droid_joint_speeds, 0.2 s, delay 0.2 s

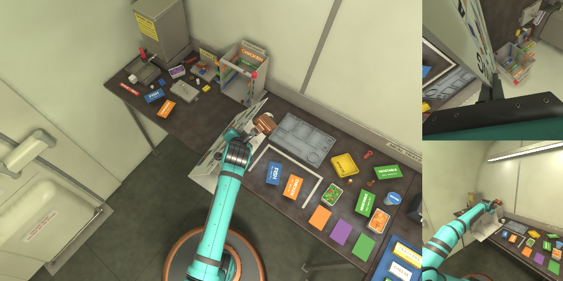R joints -11 -27 113 10 45 27, 530 117 1133, 72 27 -65, 13 86 50, 3. Base. Camera 52 -73 2041, 39 27 -88, 47 -88 -6

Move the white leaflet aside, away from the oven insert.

[-0.01, 0.00, 0.00, -0.05, -0.01, 0.05, 1.00, 0.000, 0.000, 0.00]
